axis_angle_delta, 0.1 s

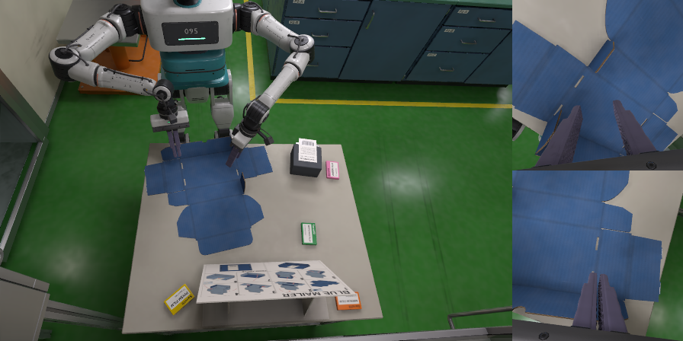R 495 -109 892, 36 2 -93, 8 -100 0, 4. L 558 102 904, 6 -30 -95, 75 -61 24, 49. Base. Camera 1166 -17 1885, -48 17 -86, 19 98 9

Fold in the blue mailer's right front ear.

right position: -3.6 -2.5 1.1; rotation: 0.12 -0.99 0.00 9.7; gripper: 0.0
left position: -1.6 -1.5 -0.6; rotation: -0.22 0.38 0.90 17.3; gripper: 5.9
base: 0.0 0.0 0.0
